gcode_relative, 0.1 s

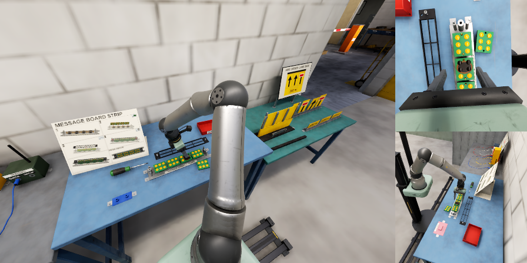R 489 -156 89, -5 -31 -95, -98 19 -1, 72. Base. Camera 0 101 713, 61 -44 -66, -59 -81 0

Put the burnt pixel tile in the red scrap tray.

G91 G1 X-1.0 Y0.4 Z0.1 A-0.2 B0.1 C-0.2 S72.0
